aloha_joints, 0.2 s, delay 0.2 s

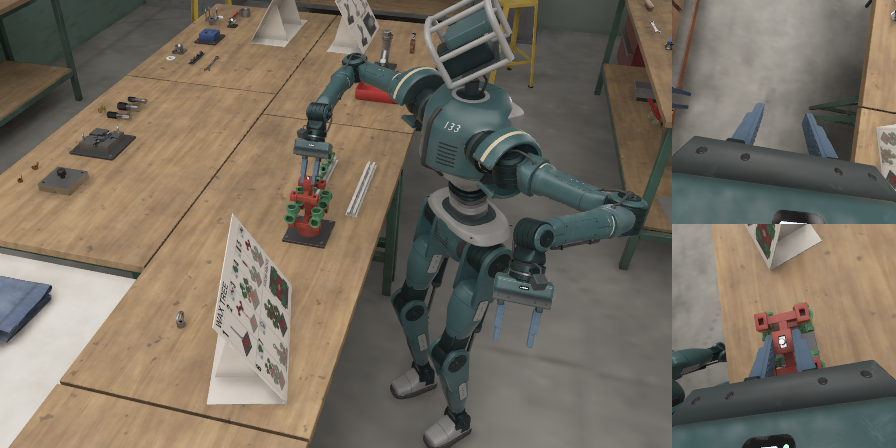R joints 61 82 -70 128 -95 50 -7, 408 -243 201, 37 45 -82, 77 -64 0, 24. L joints 74 107 -62 102 -104 79 45, 342 644 335, 34 37 -86, 75 -66 1, 54. Torso joints 499. Base. Camera 1053 1305 1283, -35 -72 -60, -91 42 1
[1.288, 1.876, -1.081, 1.786, -1.809, 1.386, 0.790, 0.49, 1.058, 1.434, -1.226, 2.227, -1.654, 0.868, -0.116, 0.21, 0.499, 0.000, 0.000, 0.000]

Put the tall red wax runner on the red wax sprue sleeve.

[1.288, 1.876, -1.081, 1.786, -1.809, 1.386, 0.790, 0.49, 1.058, 1.437, -1.224, 2.223, -1.639, 0.864, -0.125, 0.38, 0.499, 0.000, 0.000, 0.000]
